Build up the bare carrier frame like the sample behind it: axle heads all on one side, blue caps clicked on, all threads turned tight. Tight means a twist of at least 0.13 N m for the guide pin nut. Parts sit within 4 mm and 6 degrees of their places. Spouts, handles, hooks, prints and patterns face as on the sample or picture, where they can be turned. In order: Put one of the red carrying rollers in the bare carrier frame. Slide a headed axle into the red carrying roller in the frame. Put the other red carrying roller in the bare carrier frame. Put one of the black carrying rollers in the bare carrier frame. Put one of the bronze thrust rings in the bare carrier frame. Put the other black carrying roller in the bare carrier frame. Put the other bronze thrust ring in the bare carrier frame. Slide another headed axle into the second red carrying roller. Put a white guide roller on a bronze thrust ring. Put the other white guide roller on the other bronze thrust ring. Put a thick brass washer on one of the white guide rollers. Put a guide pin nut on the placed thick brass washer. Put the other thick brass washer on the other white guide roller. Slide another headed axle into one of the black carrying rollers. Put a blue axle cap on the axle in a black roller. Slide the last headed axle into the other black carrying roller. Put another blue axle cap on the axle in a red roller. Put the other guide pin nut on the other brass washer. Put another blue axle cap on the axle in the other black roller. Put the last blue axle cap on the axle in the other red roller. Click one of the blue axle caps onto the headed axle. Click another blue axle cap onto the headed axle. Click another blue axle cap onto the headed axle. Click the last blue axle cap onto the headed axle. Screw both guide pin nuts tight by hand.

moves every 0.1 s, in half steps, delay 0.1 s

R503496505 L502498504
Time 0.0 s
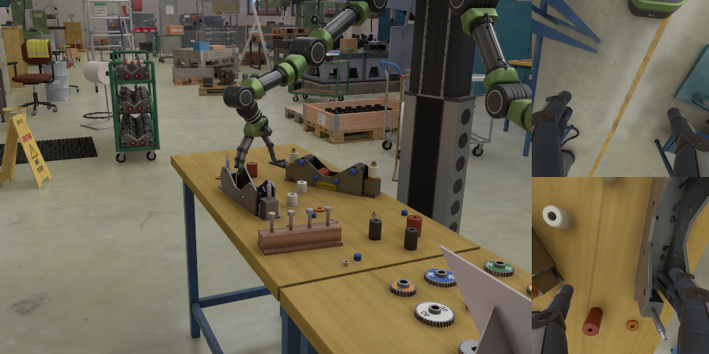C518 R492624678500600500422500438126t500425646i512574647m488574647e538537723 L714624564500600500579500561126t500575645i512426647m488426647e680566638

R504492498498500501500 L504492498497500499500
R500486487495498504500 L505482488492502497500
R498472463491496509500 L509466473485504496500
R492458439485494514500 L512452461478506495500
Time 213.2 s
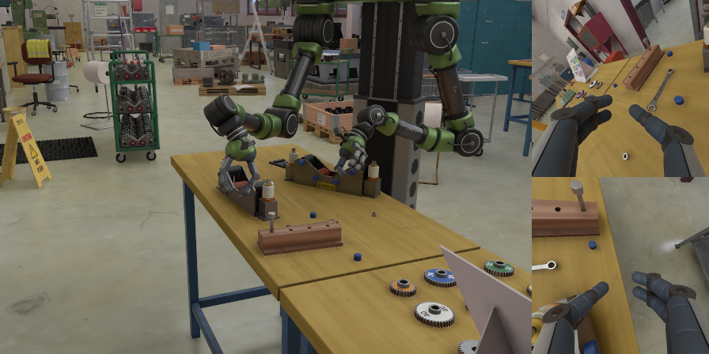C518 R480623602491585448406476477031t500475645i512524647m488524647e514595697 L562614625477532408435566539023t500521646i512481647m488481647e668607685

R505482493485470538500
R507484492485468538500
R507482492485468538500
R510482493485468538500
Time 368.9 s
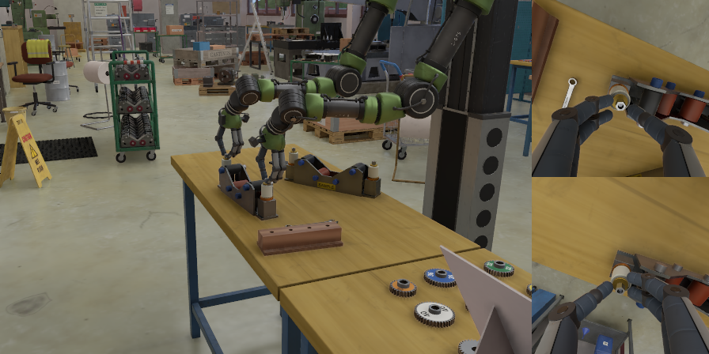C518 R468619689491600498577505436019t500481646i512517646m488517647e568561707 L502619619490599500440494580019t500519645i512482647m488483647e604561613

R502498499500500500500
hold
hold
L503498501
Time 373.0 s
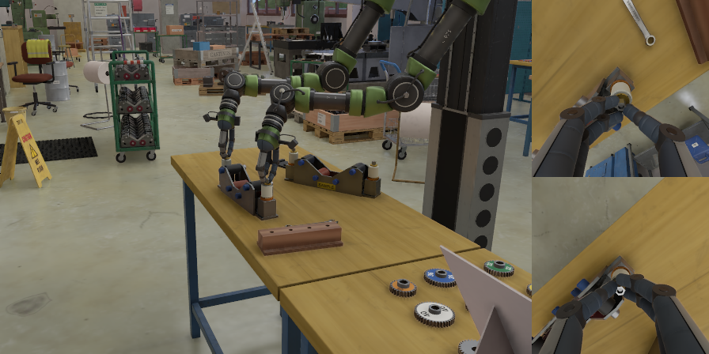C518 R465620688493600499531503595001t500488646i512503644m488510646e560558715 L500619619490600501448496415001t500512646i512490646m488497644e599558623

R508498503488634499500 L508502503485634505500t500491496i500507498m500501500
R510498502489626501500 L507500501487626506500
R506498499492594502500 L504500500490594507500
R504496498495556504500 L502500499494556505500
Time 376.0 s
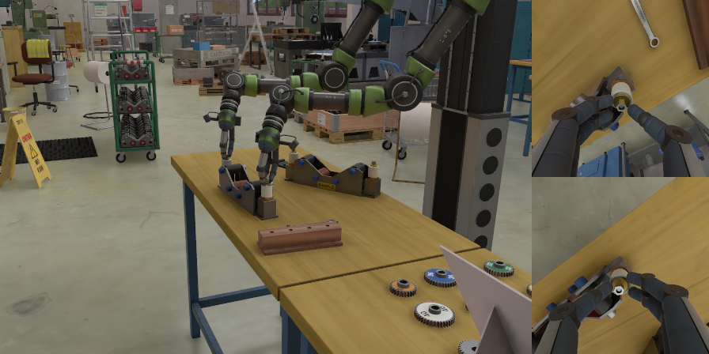C518 R466620688492600499514502599019t500481646i512517646m488518647e557556715 L500620619489599501463497407019t500518645i512482647m488483647e596556624

R505494493512358501500 L505494491513358498500
R507494492512358501500 L505496491514358497500
R510496493512358501500 L507496492514358497500
R510496493512358501500 L509496491515358499500
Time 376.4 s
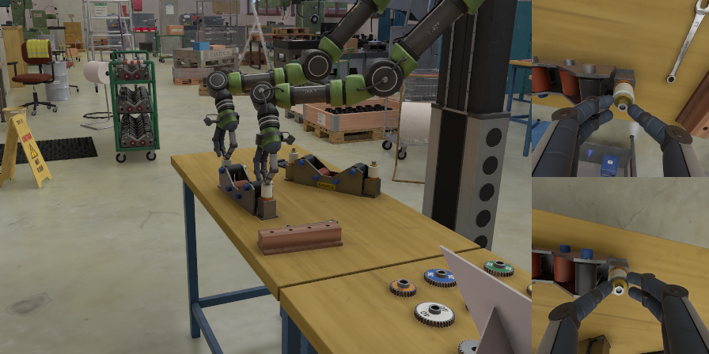C518 R465620687491600498431495572019t500481646i512517646m488518647e543546712 L499620618488599500551506414019t500518645i512482647m488483647e582546624

R511496495512358501500 L510496493515358499500
R512496497513358503500 L513496494517358498500
R513496498513358503500 L513496496517358498500
R513496500513356503500 L513496498517358498500
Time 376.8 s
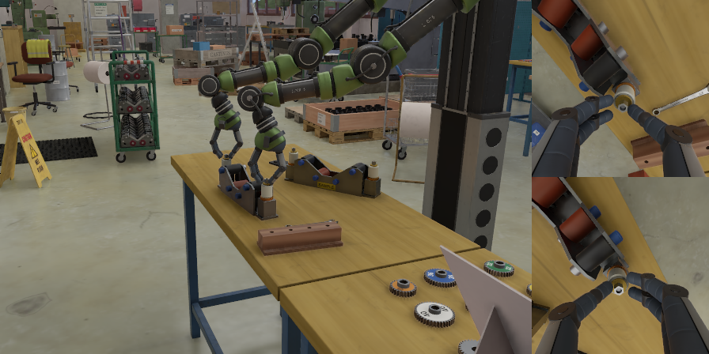C518 R466620687491600498400491500019t500481646i512517646m488518647e535537705 L500620617488599500597512477019t500518645i512482647m488483647e573537619

R512496501513356503500 L513498498517358498500
R513496503514358502500 L512498501517358498500
R511496504514358502500 L510498502518358500500
R509496505515358504500 L509498505518358500500
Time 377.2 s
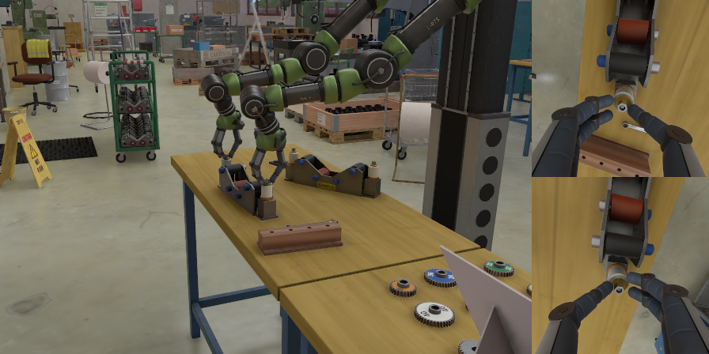C518 R467620687491600497431492428019t500481646i512517646m488518647e541542700 L501620617488599499583510555019t500518645i512482647m488483647e577541613

R508498507513358505500 L509498505518358500500
R505498506513358505500 L508498507518360500500
R504498509513358505500 L506498508518358500500
R504498507515358504500 L504498509518358500500
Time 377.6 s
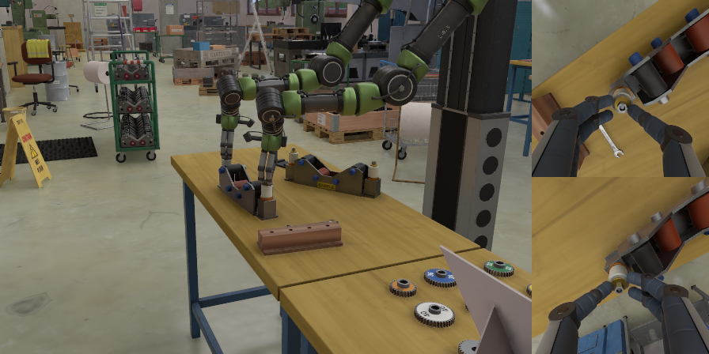C518 R468620687492600497494496400019t500481646i512517646m488518647e554553701 L501620617488599499528504596019t500518645i512482647m488483647e590552611

R504498507513364505500 L503498510516366501500
R501498506511402504500 L503498505512404501500
R500496504506446504500 L502498504507446501500
hold
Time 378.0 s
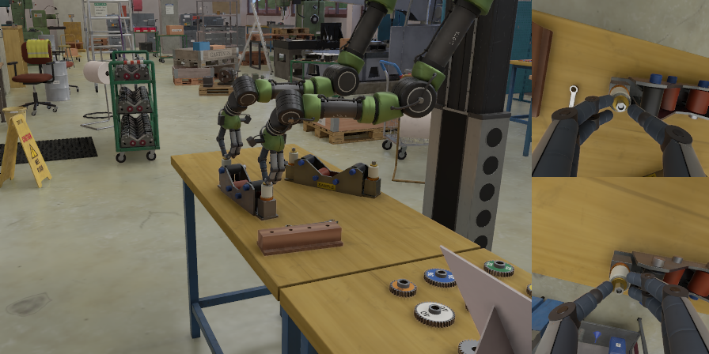C518 R468620688492600498571504430019t500481646i512517646m488518647e566560706 L502620619489599499447495585019t500518645i512482647m488483647e603560613

hold
R502500499
hold
hold
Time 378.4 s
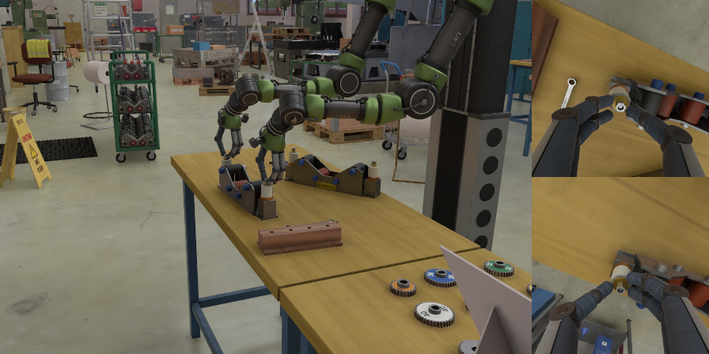C518 R467620688492600498577506436019t500481646i512517646m488518647e568561707 L502620619489599500440493579019t500518645i512482647m488483647e605561613

hold
L503498501
hold
hold
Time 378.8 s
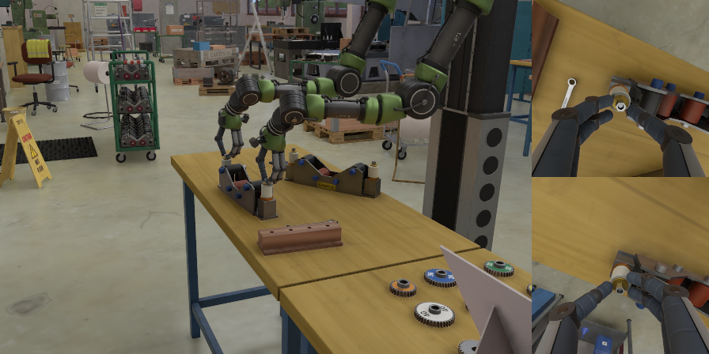C518 R468620689491600498577506436019t500481646i512517646m488518647e568561707 L502620619489599500440493580019t500518645i512482647m488483647e605561613

L501500502
hold
L503498501
hold
hold
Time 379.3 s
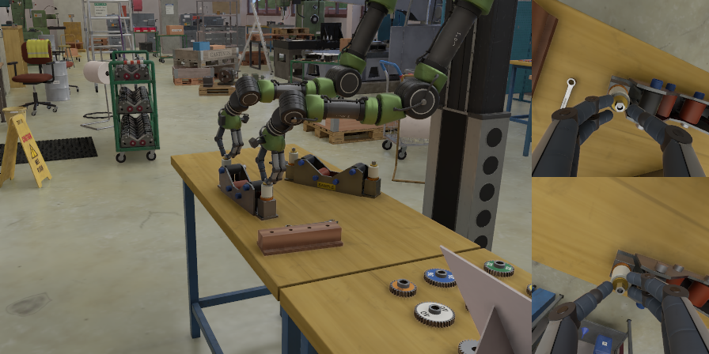C518 R467620688491600498577506436019t500481646i512517646m488518647e568561707 L502620619489599500440493580019t500518645i512482647m488483647e605561613

hold
R502498499500496500500t500505500i500495500m500495500 L503498501500496500500t500496500i500505500m500505500
R502498499500492500500 L503498501500494500500
R503498501500490500500t500505500i500495500m500495500 L503498501502490499500t500496500i500505500m500505500
R503498501500488500500t500505500i500495500m500495500 L503498501502490499500t500496500i500506500m500505500
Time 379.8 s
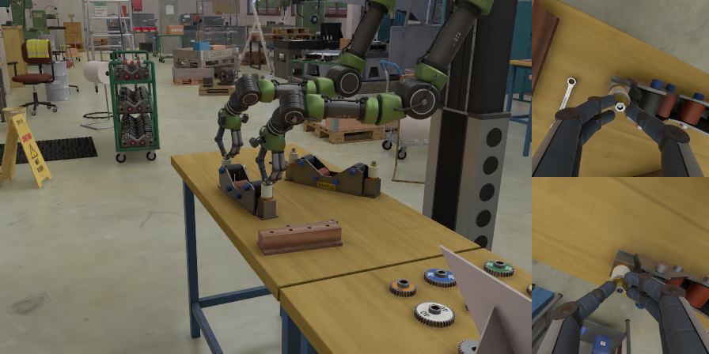C518 R467620688492600498578505438011t500485646i512513647m488514647e568561707 L502620619489599500438493578012t500515645i512486647m488487647e605561613

R503498501500488500500t500503500i500495500m500495500 L503498501502490499500t500496500i500505500m500505500
R502498499500488500500t500500499i500495500m500495500 L503498501502490499500t500496500i500501499m500505500
Rt500500499i500495500m500499499 L503500501t500501500m500505500
R502500499500502500500t500503499i500499500m500497499 L502500499500502500500t500498499i500505498m500501499
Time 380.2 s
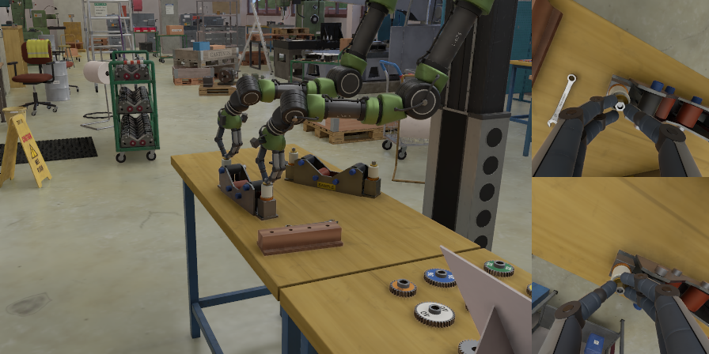C518 R467620689492600498582505443006t500486646i512508647m488511648e569561708 L502620619489599500434493575006t500512646i512487647m488492647e606561613

R504500498497540499500t500508498i500498499m500495498 L504500498496540500500t500495498i500508498m500502498
R505498497493582499500t500510497i500497498m500493498 L505498496491582500500t500491496i500510497m500504497
R505498496490616498500t500510496i500496498m500491497 L504498494487616502500i500510497
R504498494490630498500t500510496 L501498493487630502500
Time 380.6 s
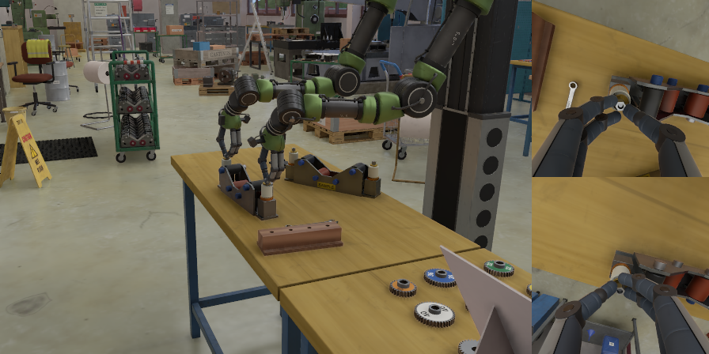C518 R468620688492600497566503425003t500488646i512505645m488511647e566560706 L502620619490599499454496589003t500511645i512488647m488496645e603560613

R504498494492636497500 L501496493489634501500i500510496
R503498492491636495500t500508497i500499499m500491496 L501496493488634499500t500494498
R501498493491636495500 L499496494488634499500
R499498494489636496500 L497496495487634500500
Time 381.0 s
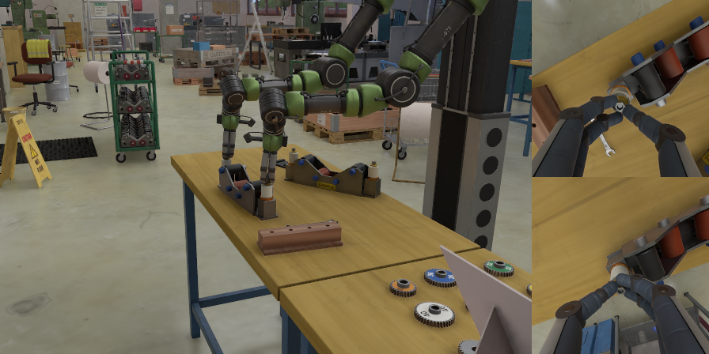C518 R468620688491600497497497400001t500488645i512503644m488511647e555553701 L502620618489599499527504596001t500511644i512488647m488497644e590552611

R500498496489636496500 L497496495487634500500
R498496496489636496500 L497496495487634500500
R498496496488636495500 L496496495486634498500
R497496499488636495500 L496496497484634499500
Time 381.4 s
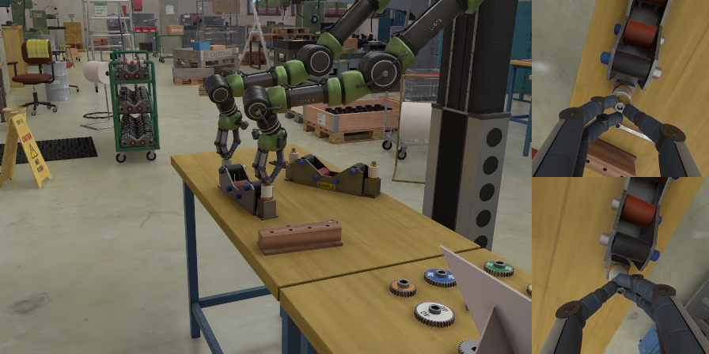C518 R468620687490600498429492430001t500489645i512502644m488510647e542543700 L501620617488599500585510551002t500512645i512489647m488497644e578542612

R497496499487636495500 L495496498484634499500
R496496502487636495500 L496498500485636501500
R496496502487636497500 L496496502485636501500
R497496504487636497500 L497496504485636501500
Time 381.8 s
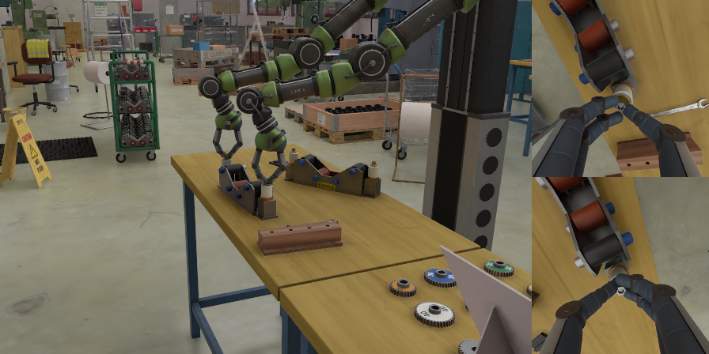C518 R467620686491600498400491499001t500489645i512502644m488510647e535537704 L501620617490599501597510478001t500512645i512490647m488497644e572536618

R498496505487636497500 L497496504483634502500
R498496505486636498500 L498498505483634502500
R501496506486636498500 L499498507484636503500
R501496506486636498500 L499498507486636503500
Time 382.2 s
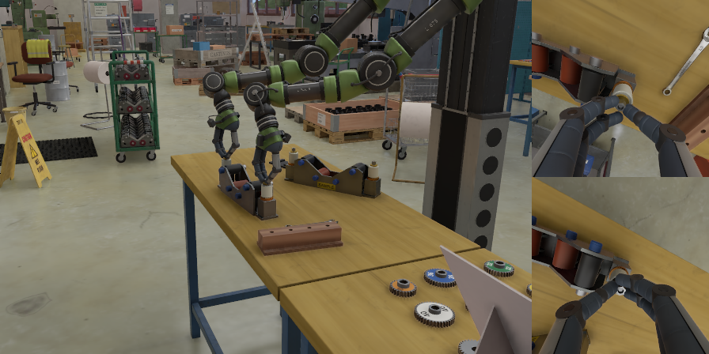C518 R466620687491600499427494568001t500488645i512502644m488510647e541544710 L500620618490600501556506417001t500512645i512490646m488497644e579543623

R504498507486636498500 L501498506486636503500
R504498507486636498500 L503500505484636503500t500492497i500506498
R505498506486636498500 L505500506484636503500
R507498505486636498500 L505500506485636505500t500491496
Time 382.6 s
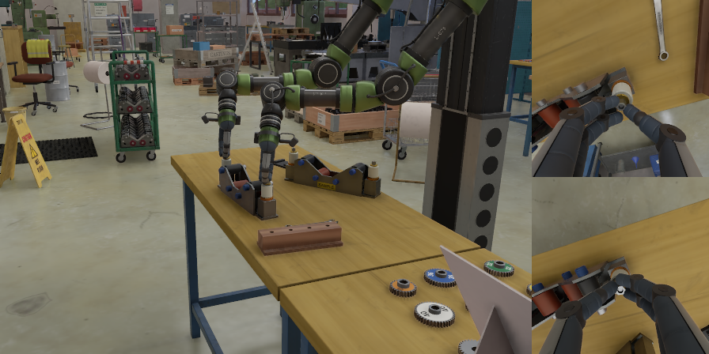C518 R465620688492600499493500600001t500488646i512502644m488510646e553554715 L500619619491600501483499401002t500512645i512490646m488497644e592553624

R507498505487638500500 L507500505487636504500
R509498505488636499500 L506500504487636504500
R511498504488634499500 L508500503487634504500
R510498502489628501500 L507500501487628506500
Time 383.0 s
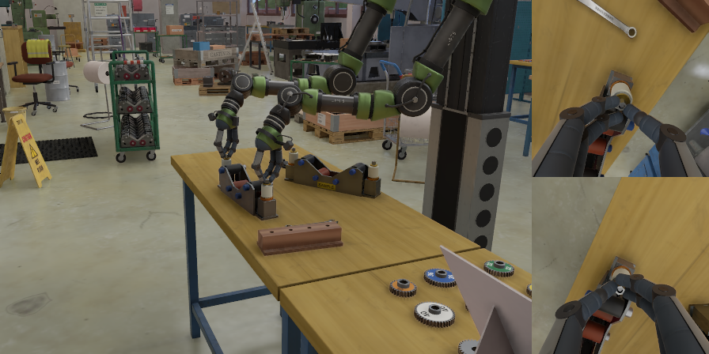C518 R466620689493600499564505576001t500487646i512502644m488509646e566561715 L500619619492600500420494441002t500513645i512491646m488497644e604561621

R507498501490594503500 L504500500492594506500
Rt500510496m500495498 L503500501496554506500
R504498498497522504500
hold
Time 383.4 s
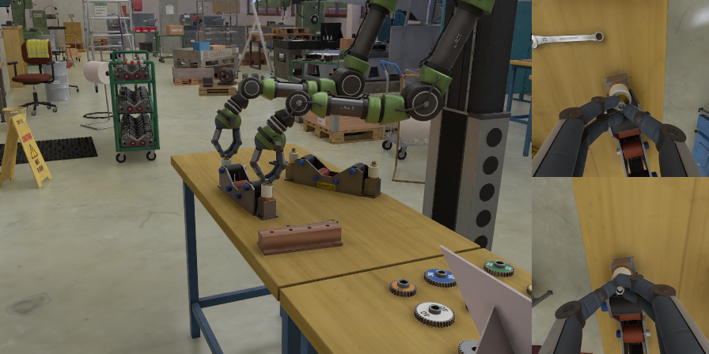C518 R466620689492600498593508537001t500487646i512502644m488509646e572564714 L501619619491600499401491486002t500512645i512490646m488497644e610563619

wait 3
Rt500505498m500496499 Lt500495498i500503499
R504498500t500501500m500499500 Lt500499500i500501500
Rt500499500i500501500m500501500 L503500501t500501500i500499500m500499500
Rt500497500i500503500m500503500 Lt500503500i500497500m500497500
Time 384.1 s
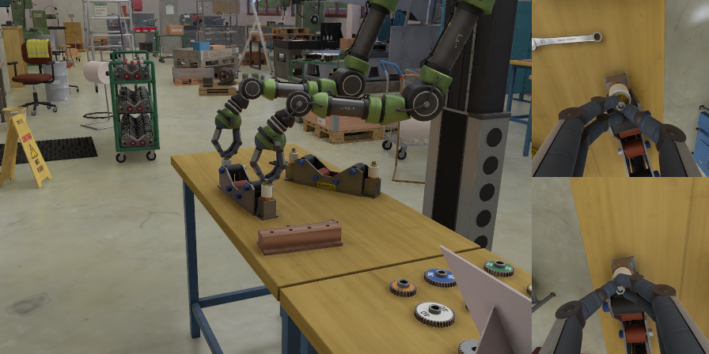C518 R466620689491600498593509535002t500487646i512502644m488510646e573564713 L501619619490600500401490488002t500512645i512490646m488497644e610563618

Rt500497499i500505500m500505500 Lt500504499i500496500m500495500
Rt500495499i500510501m500508500 Lt500505500i500493501m500491501
Ri500511502 Li500493501m500490502
Rt500498500i500509502m500504500 Li500493501m500491502
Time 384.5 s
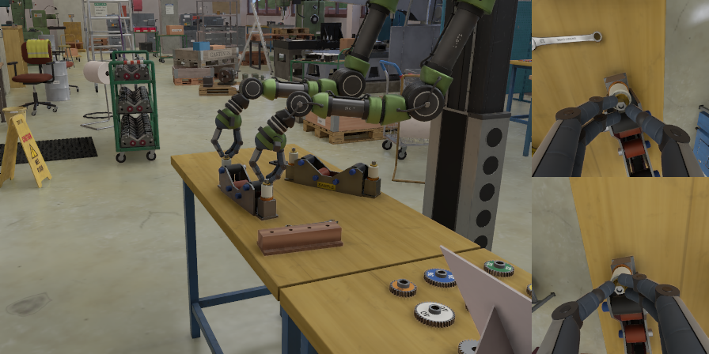C518 R467620689491600498593509535010t500483646i512507644m488514646e573564714 L501620620490599500401490488010t500516645i512487645m488493644e611563618

Ri500506502 Li500498501m500494502
Lm500496501
Ri500502501 Li500501500
hold
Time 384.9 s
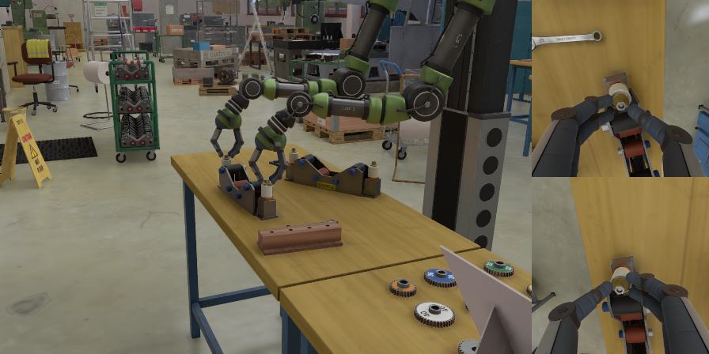C518 R466620689491600498593509535019t500481646i512516646m488518646e573564714 L501620620490599500401490488019t500519645i512482647m488484646e611563618

R502498499502482499500i500501500 L502498499500484500500
R501498497504444500500 L499498498504452500500
R499498498509406500500 L499498498509418500500
R497498499510380502500 L496498497511394499500
R496496495509368505500 L496498497511382499500
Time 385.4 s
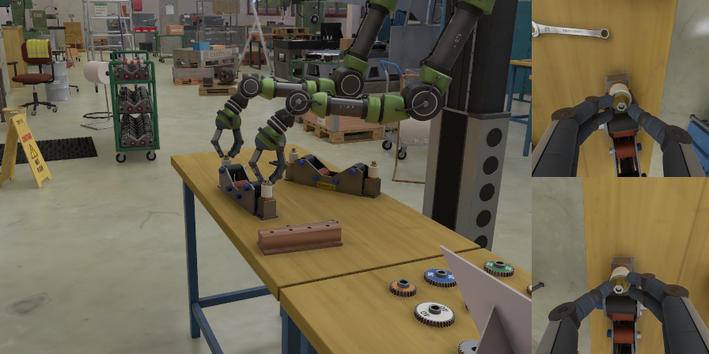C518 R467620689493600499583507556019t500481646i512517647m488518646e571563714 L501620619490599500406491468019t500519645i512483647m488483646e609563619

R496496495509362505500 L494498496511378499500
R496496493509360505500 L496496495510376502500
R499496494511360504500 L497496495510376502500
R501496493511360504500 L499496494512376501500
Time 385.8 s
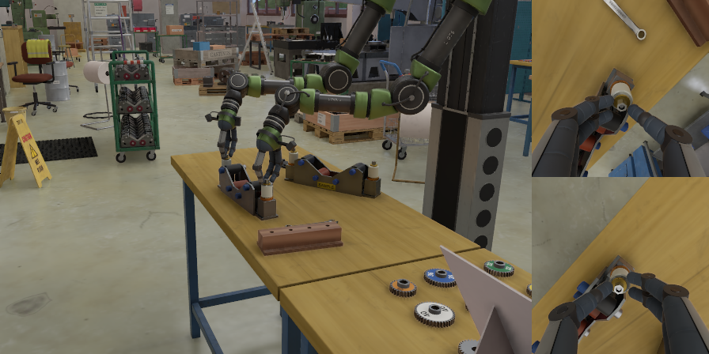C518 R466620688492600499522503597019t500481646i512517647m488518646e560558715 L500620619490600501446495416019t500519645i512483647m488483646e601559623

R503496492510362502500 L501496493511376499500
R505494491510362502500 L503496492511376499500
R507496492512362501500 L505496493511376499500
R508496494512360501500 L505496493511388499500
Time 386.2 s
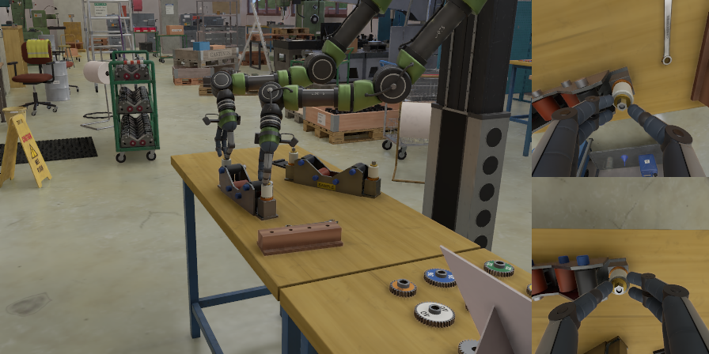C518 R465620687491600498447496585019t500481646i512517647m488518646e546549713 L499620618489599500513502401019t500519645i512483647m488483646e588551624

R511496495512360501500 L506496495508424498500
R511494495512362501500 L505496496504460498500
R513494496512362501500
R512494497512374501500
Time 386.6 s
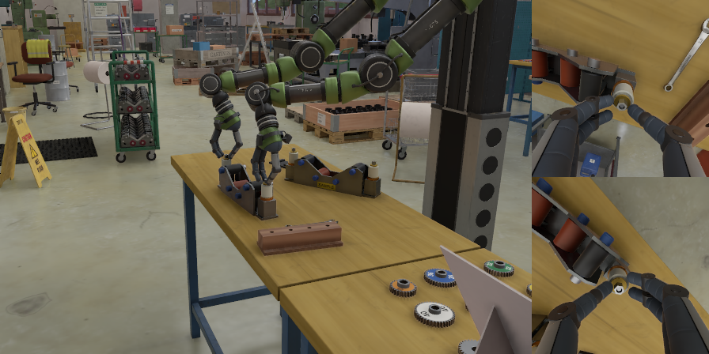C518 R466620687491600498403492522019t500481646i512517647m488518646e536539707 L500620618489599500559506419019t500519645i512483647m488483646e580544624

R510496497509412500500
hold
hold
R504496500
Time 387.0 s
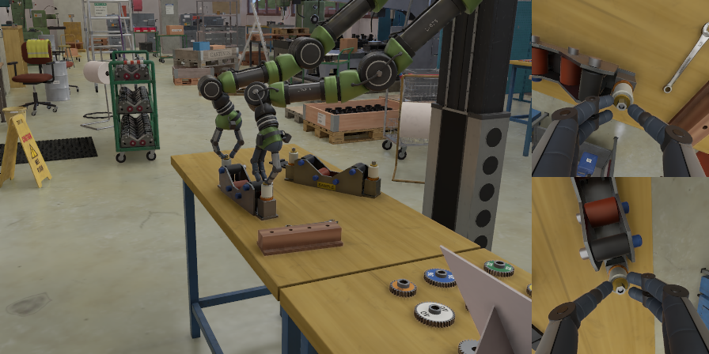C518 R467620686492600498406492466019t500481646i512517647m488518646e535536702 L500620618490599500560506420019t500519645i512483647m488483646e579543624

hold
hold
hold
hold
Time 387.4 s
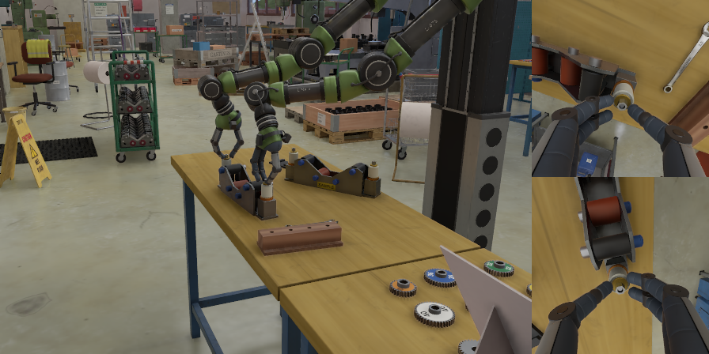C518 R467620686492600498407492465019t500481646i512517647m488518646e536536702 L500620618490599500560506420019t500519645i512483647m488483646e579543624

hold
hold
L505498497
R506496499
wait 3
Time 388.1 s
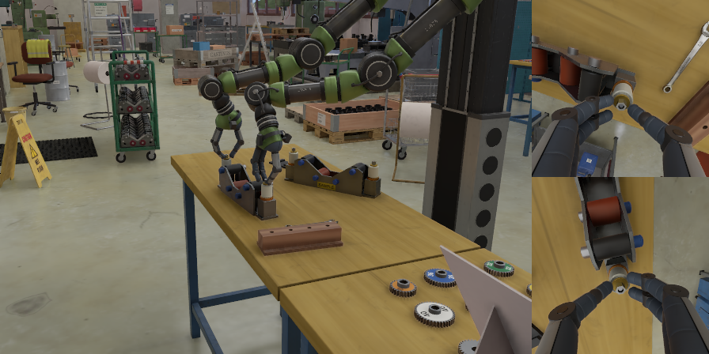C518 R467620686492600498407492465019t500481646i512517647m488518646e536537702 L500620618490599500560506420019t500519645i512483647m488483646e579543624

R504496498498486501500 L504498498505490497500
R503496496497476499500 L501496497509478496500
R503498496497476499500 L500496496513470494500
L500496496513468494500
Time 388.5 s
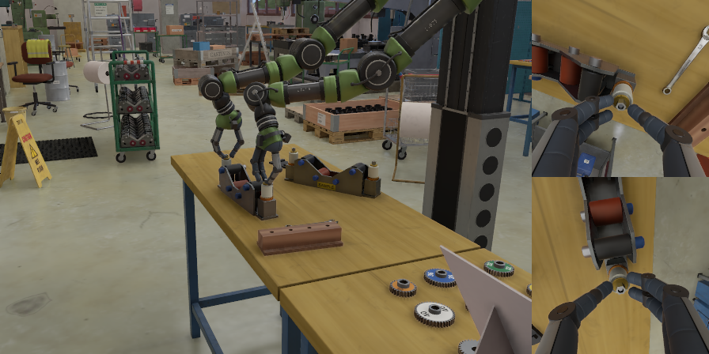C518 R467620686492600497409491460019t500481646i512517647m488518646e536537702 L500620618491600501563507423019t500519645i512483647m488483646e578542623

R504498498
L504496498505488497500
hold
L506496499
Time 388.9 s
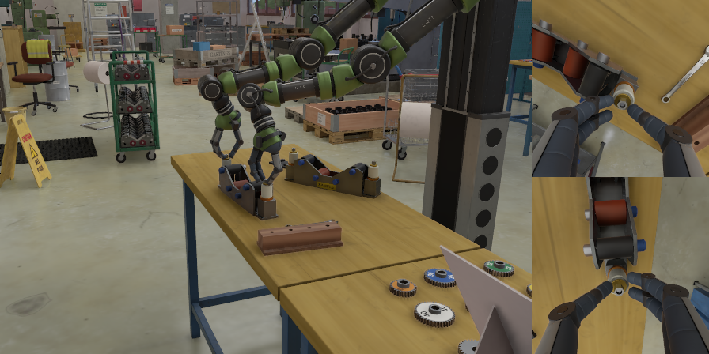C518 R467620686493600496411492455019t500481646i512517647m488518646e536537702 L499620617493600505574509433019t500519645i512483646m488483646e574538621

hold
hold
hold
hold
L504500500
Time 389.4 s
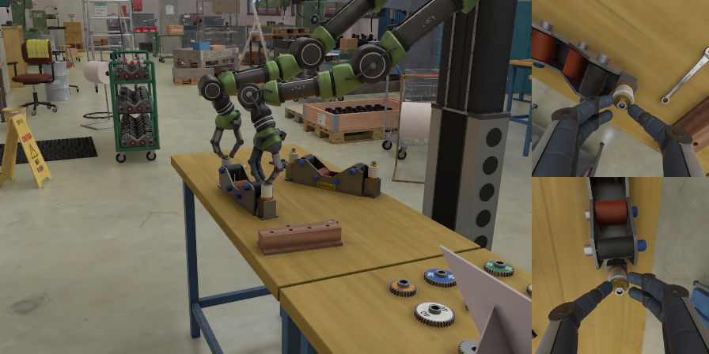C518 R467620686493600496411492455019t500481646i512517647m488518646e536537702 L500619617493600506574509433019t500519645i512483646m488483646e574538621

hold
hold
hold
Rt500505500i500496500m500497501 Lt500496500i500504500m500504500
Ri500495500m500496501 Lt500495500i500505500
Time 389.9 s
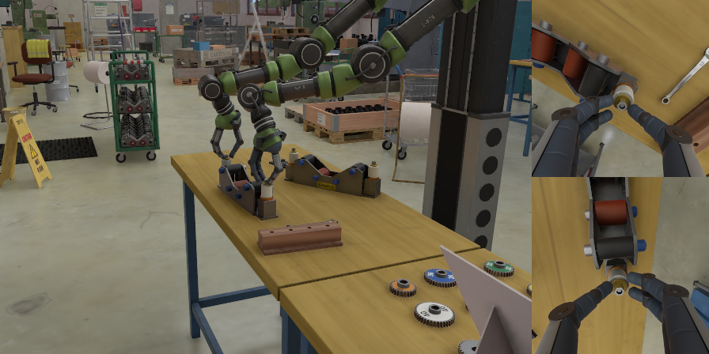C518 R467620686493600496411492455019t500481646i512517647m488518646e536537702 L500620617493600506574509433019t500519645i512483646m488483646e574537621

Rt500506500i500495500m500496500 Lt500495500m500504500
Rt500506500i500495500m500494500 Lt500495500i500505500m500504500
Rt500501500i500495500m500494500 Lt500500499i500505500m500504500
Ri500495500m500495500 Lt500501500i500505500m500504500
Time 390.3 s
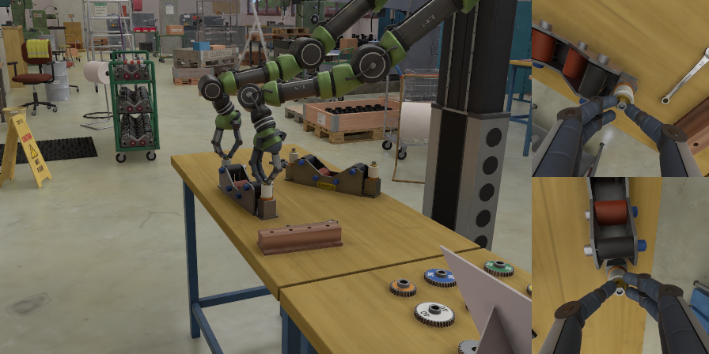C518 R467620686493600496411492455008t500487646i512511647m488513647e536537702 L500620617493600506574509433009t500514646i512488647m488488646e574537621

Ri500495500m500494500 Li500505500m500505500
Ri500495500m500499499 Li500500499m500505500
Rt500515493i500491495m500489495 Li500499499m500505500
Rt500528485i500483490m500480489 Lt500493497i500506497m500504498
